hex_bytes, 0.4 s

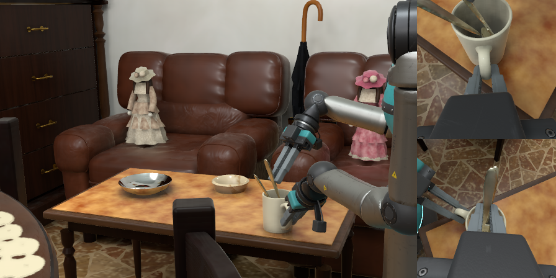R 158 414 1361, -53 74 -41, -62 -1 78, 10. L 184 510 1311, -23 69 69, 95 0 31, 14. Camera 1007, -1 22 98, 100 3 0

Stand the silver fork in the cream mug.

7AD805853800800800FFF800800800800800800FB6
